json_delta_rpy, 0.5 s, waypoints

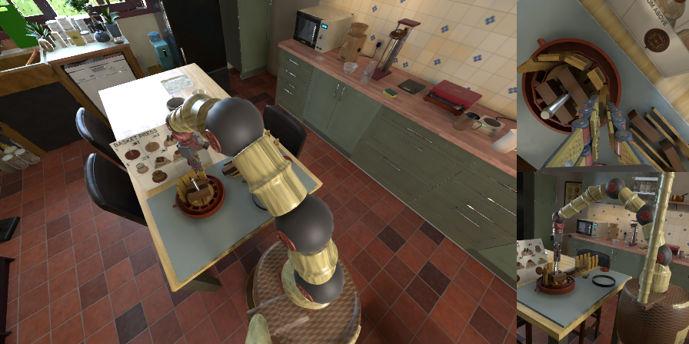R 637 278 195, 0 1 -100, 91 -42 0, 9. Base. Camera 47 172 911, 53 -19 -82, -33 -94 0

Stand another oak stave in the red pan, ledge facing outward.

{"arm": {"position": {"x": -0.4, "y": -0.4, "z": -24.9}, "grip": 0.00}, "base": {"forward": 0.0, "left": 0.1, "turn_left": 0.0}}
